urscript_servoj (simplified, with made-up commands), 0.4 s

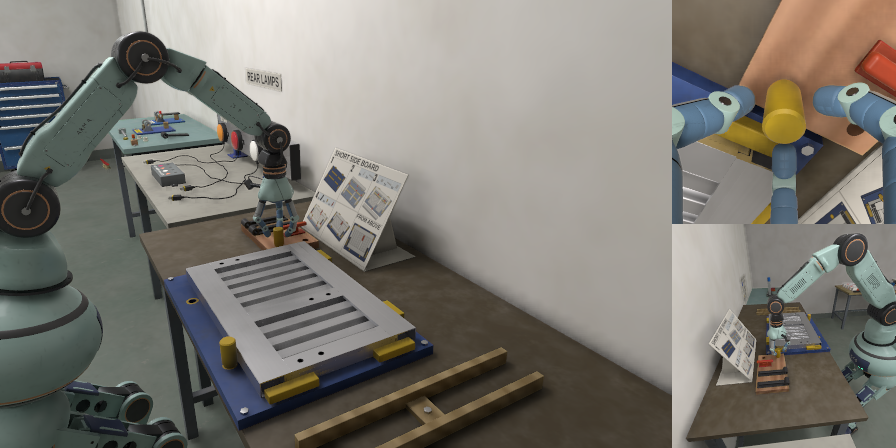R joints 13 28 92 3 49 -1, 499 -118 845, 0 0 -100, 97 -24 0, 43, tips 0 -30 147, 26 15 146, -25 15 147. Torso joints 181. Base. Camera -241 -1129 1347, 64 68 -37, 72 -69 -1
servoj([0.2268, 0.4928, 1.6116, 0.0597, 0.8521, -0.0194])
rq_move(177)
set_thumb([0.000, -0.030, 0.147])
set_index([0.026, 0.015, 0.146])
set_middle([-0.025, 0.015, 0.147])
set_torso([0.181])
set_base([0.000, 0.000, 0.0000])

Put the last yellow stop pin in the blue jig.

servoj([0.2271, 0.4940, 1.6124, 0.0605, 0.8485, -0.0204])
rq_move(212)
set_thumb([0.000, -0.017, 0.147])
set_index([0.016, 0.009, 0.146])
set_middle([-0.014, 0.009, 0.147])
set_base([0.000, 0.000, 0.0002])
